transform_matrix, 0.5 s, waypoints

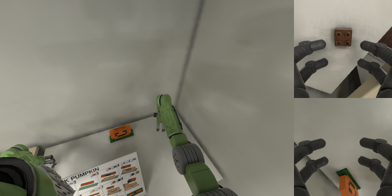R 594 -22 906, 2 -1 -100, -100 -1 -2, 54, tips 18 -35 135, 18 35 135, -18 35 135, -18 -35 136. L 253 688 774, 0 -2 -100, -84 54 -1, 55, tips 18 35 136, 18 -35 135, -18 -35 135, -18 35 136. Base. Camera 115 17 1626, 72 9 -69, 13 -99 0
right matrix: 0.010 -1.000 0.015 0.594 -1.000 -0.011 -0.010 -0.022 0.010 -0.015 -1.000 0.906; gripper: 0.054; thumb: 0.018 -0.035 0.135; index: 0.018 0.035 0.135; middle: -0.018 0.035 0.135; ring: -0.018 -0.035 0.136
left matrix: -0.538 -0.843 -0.001 0.253 -0.843 0.538 -0.017 0.688 0.015 -0.008 -1.000 0.774; gripper: 0.055; thumb: 0.018 0.035 0.136; index: 0.018 -0.035 0.135; middle: -0.018 -0.035 0.135; ring: -0.018 0.035 0.136
base: 0.000 0.000 0.000

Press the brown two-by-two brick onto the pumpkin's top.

right matrix: 0.010 -1.000 0.014 0.594 -1.000 -0.010 -0.008 -0.023 0.008 -0.014 -1.000 0.906; thumb: 0.019 -0.035 0.135; middle: -0.018 0.036 0.135
left matrix: -0.541 -0.841 -0.001 0.254 -0.841 0.541 -0.004 0.687 0.004 -0.002 -1.000 0.773; thumb: 0.018 0.036 0.135; index: 0.018 -0.036 0.136; ring: -0.018 0.035 0.135
